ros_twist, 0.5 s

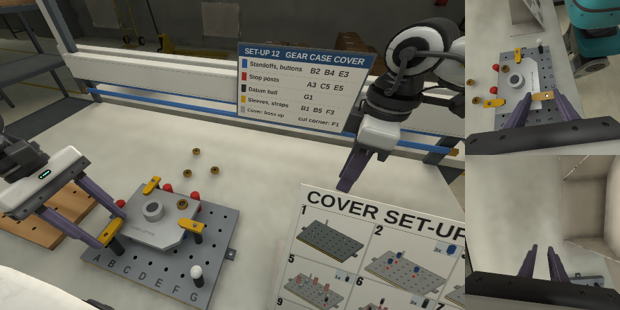R 502 -89 169, 0 0 -100, -99 16 0, 27. L 247 346 111, 4 -48 -88, -100 -7 0, 57. Base. Camera 148 31 500, 69 27 -67, 37 -93 0

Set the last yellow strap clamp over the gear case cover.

right_twist: {linear: {x: 0.000, y: 0.000, z: 0.000}, angular: {x: 0.00, y: 0.00, z: 0.00}}
right_gripper: {position: 0.027}
left_twist: {linear: {x: 0.000, y: 0.000, z: -0.023}, angular: {x: 0.01, y: 0.00, z: 0.00}}
left_gripper: {position: 0.047}
cmd_vel: {linear: {x: 0.000, y: 0.000}, angular: {z: 0.000}}
